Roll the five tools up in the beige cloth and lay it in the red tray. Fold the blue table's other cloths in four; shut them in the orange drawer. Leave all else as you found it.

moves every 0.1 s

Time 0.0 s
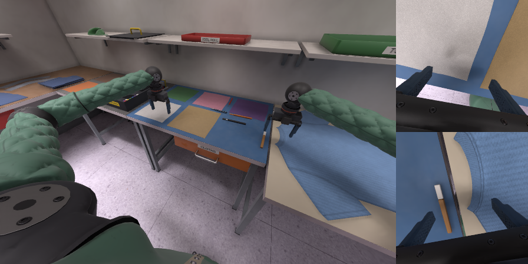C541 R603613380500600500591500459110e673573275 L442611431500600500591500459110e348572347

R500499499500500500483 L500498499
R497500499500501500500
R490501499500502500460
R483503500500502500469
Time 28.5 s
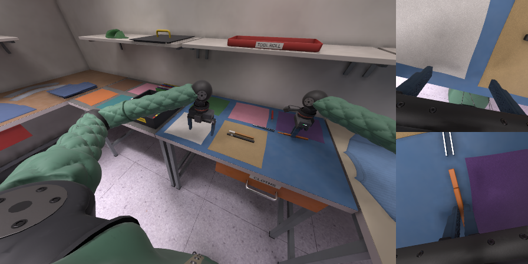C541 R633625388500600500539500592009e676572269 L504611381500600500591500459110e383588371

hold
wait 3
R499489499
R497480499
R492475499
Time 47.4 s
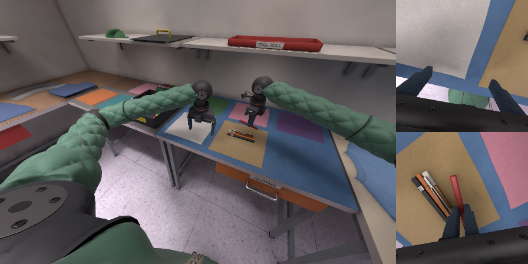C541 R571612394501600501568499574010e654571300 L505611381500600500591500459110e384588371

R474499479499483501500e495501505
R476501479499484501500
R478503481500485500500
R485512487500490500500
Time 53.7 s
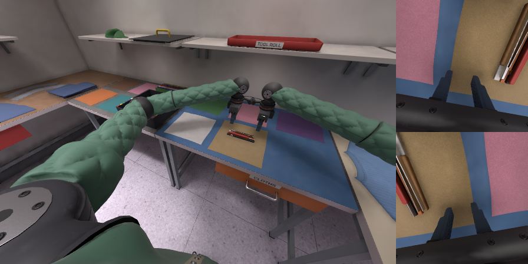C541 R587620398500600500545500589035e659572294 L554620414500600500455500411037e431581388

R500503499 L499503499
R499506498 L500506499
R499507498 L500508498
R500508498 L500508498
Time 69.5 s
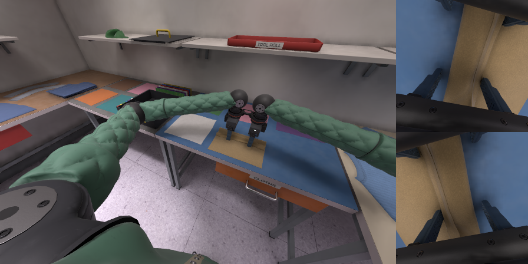C541 R571625377500600500545500589075e661578290 L546625389500600500455500411073e422587385

R500499499500500500497
L500499499500500500496
R500498499500500500496 L500498499
L500498499500500500496
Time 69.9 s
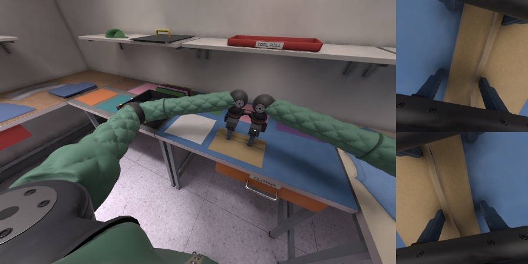C541 R571625377500600500545500589068e661578290 L546625389500600500455500411065e422587385

R500499499500500500496
R500499499
hold
R500498499501500500496 L500499499501500500496
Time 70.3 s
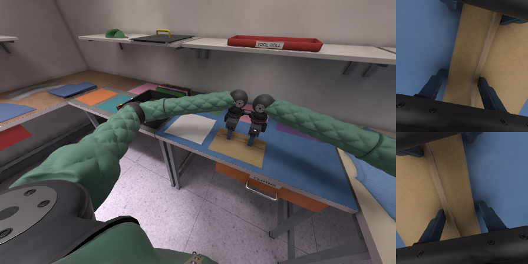C541 R571625377500600500545500589060e661578290 L546625389500600500455500411061e421587385

hold
R500499499500500500496 L500498499500500500496
hold
hold
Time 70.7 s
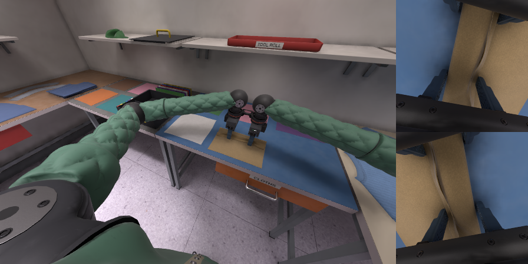C541 R571625377500600500545500589056e661578290 L546625389500600500455500411057e421587385

R500498499500500500496 L501499499500500500496
hold
R500498499500500500496 L500498499500500500496
hold
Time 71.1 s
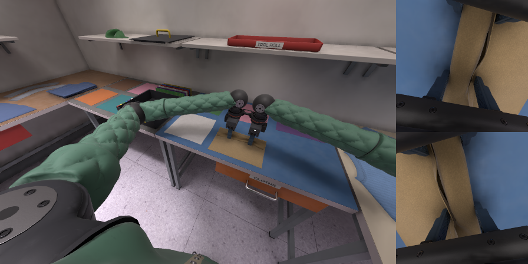C541 R571625377500600500545500589048e661578290 L546625389500600500455500411049e422587385

L500498499500500500497
hold
R500499499500500500496 L500499499500500500496
hold
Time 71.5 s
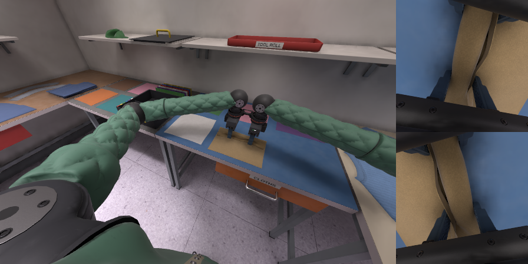C541 R571625377500600500545500589044e661578290 L546625389500600500455500411042e422587385

R500499499500500500497
hold
R500498499501500501496 L500498499501500500496
hold
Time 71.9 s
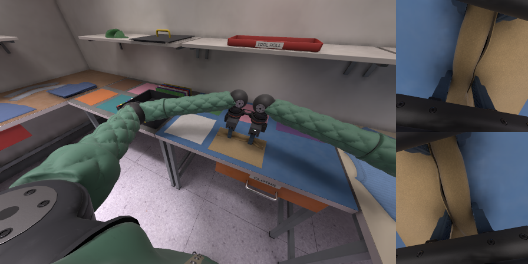C541 R571625377500600500545500589037e661578290 L546625389500600500455500411038e422587385

R500499499500500500497 L500498499500500500497
L500499499
hold
R500498499500500500496 L500499499500500501496
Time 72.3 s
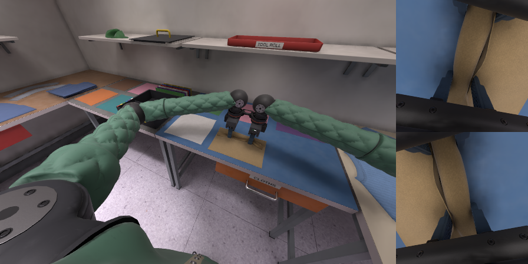C541 R571625377500600500545500589033e661578290 L546625389500600500455500411032e422587385

hold
R500499499500499500496 L501499499500500500497
R499499499
hold
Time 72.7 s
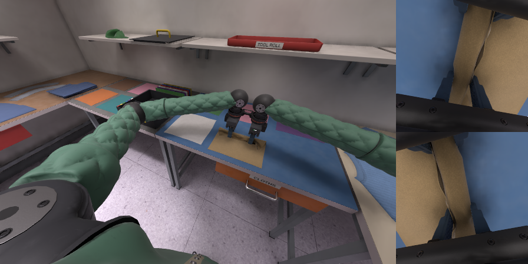C541 R571625377500600500545500589033e661578290 L546625390500600500455500411032e422586385

hold
R499499499500500500505 L500499499500500500496
hold
L500499499501500500505
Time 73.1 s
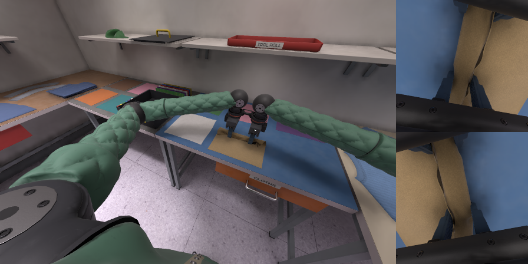C541 R571625377500600500545500589032e661578290 L546625389500600500455499411031e422587385

hold
hold
hold
hold
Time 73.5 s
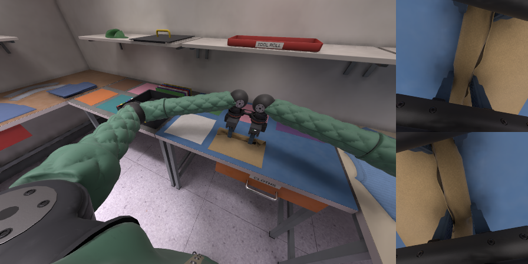C541 R571625377501600500545500589032e661578290 L546625389500600500455500411031e422586385

hold
hold
hold
hold
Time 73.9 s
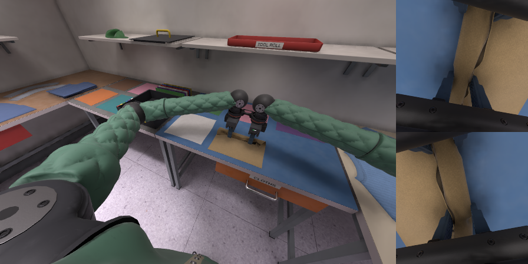C541 R571625377501600500545500589032e661578290 L546625389500600500455500411031e422586385

hold
hold
hold
hold
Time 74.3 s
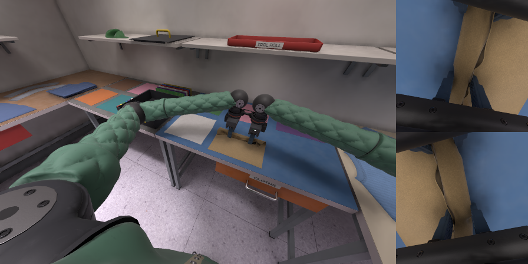C541 R571625377501600500545500589032e661578290 L546625389500600500455500411031e422586385

hold
hold
hold
hold
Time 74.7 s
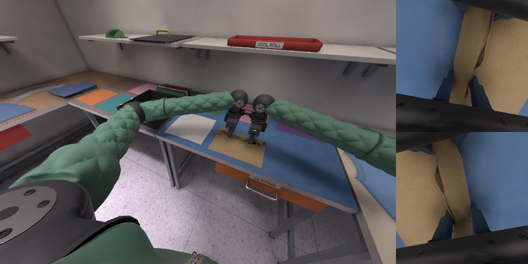C541 R571625377500600500545500589032e661578290 L546625389500600500455500411031e422586385

hold
hold
hold
hold
hold
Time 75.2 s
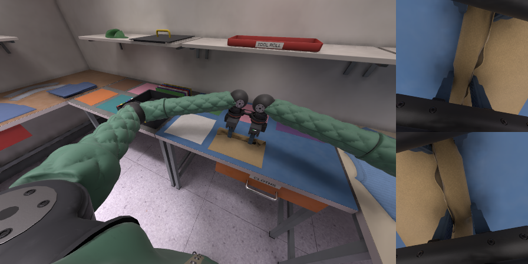C541 R571625377501600500545500589032e661578290 L546625389500600500455500411031e422586385

hold
hold
hold
hold
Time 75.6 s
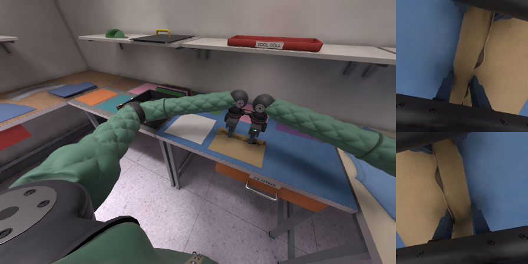C541 R571625377501600500545500589032e661578290 L546625389500600500455500411031e422586385

hold
hold
hold
hold
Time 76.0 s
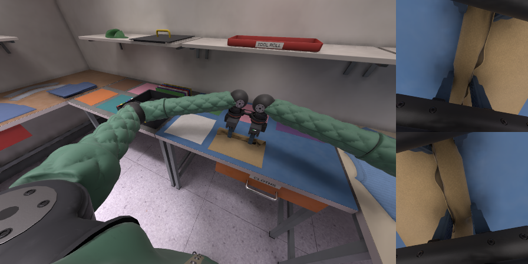C541 R571625377501600500545500589032e661578290 L546625389500600500455500411031e422586385

hold
hold
hold
hold
hold
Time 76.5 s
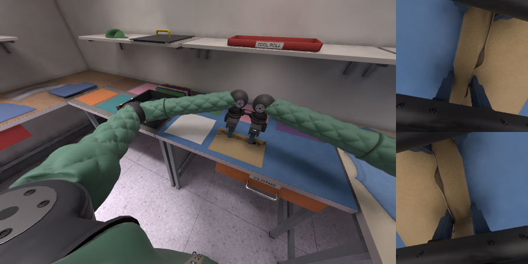C541 R571625377501600500545500589032e661578290 L546625389500600500455500411031e422586385

hold
hold
hold
hold
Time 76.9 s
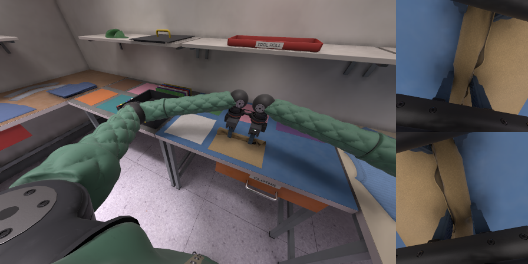C541 R571625377501600500545500589032e661578290 L546625389500600500455500411031e422586385

hold
hold
hold
hold
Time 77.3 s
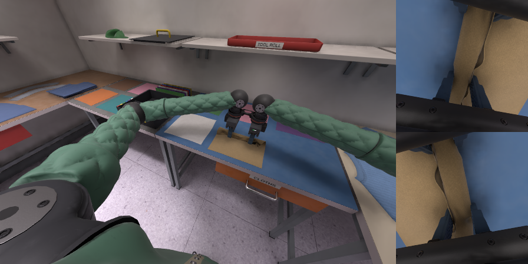C541 R571625377501600500545500589032e661578290 L546625389500600500455500411031e422586385

hold
hold
hold
hold
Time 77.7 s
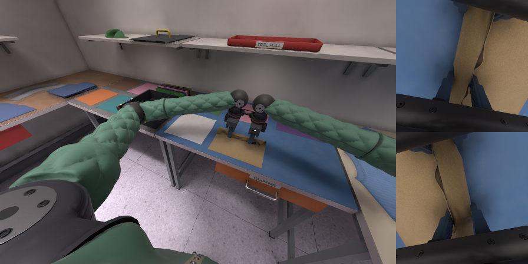C541 R571625377501600500545500589032e661578290 L546625389500600500455500411031e422586385

hold
hold
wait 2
R499498499503500499500 L501497499503499498500
R499497499507500498500 L501496499506499496500
